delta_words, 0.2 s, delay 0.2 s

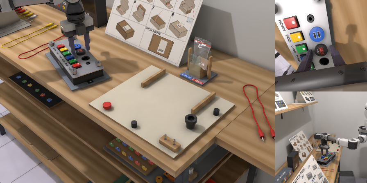R -242 668 1174, -1 100 0, 87 1 50, 47. Base. Camera 736, -2 60 80, 100 4 0

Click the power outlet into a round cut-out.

R right 37 up 29 near 38 tipaway 0 B500500500
